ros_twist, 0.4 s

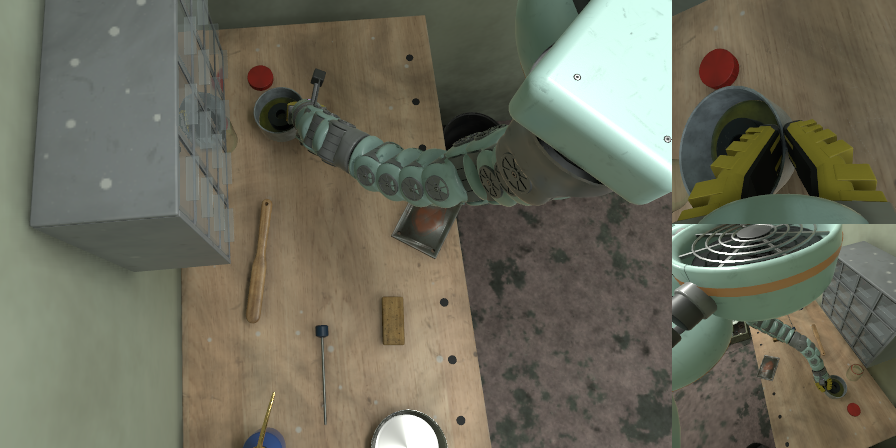R 198 -439 954, -35 -50 -79, -66 73 -17, 1. Camera 565 -49 1980, -20 -16 -97, -64 77 1

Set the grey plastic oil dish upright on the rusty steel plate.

twist: {linear: {x: 0.001, y: 0.002, z: 0.013}, angular: {x: 0.01, y: 0.00, z: 0.00}}
gripper: {position: 0.000}
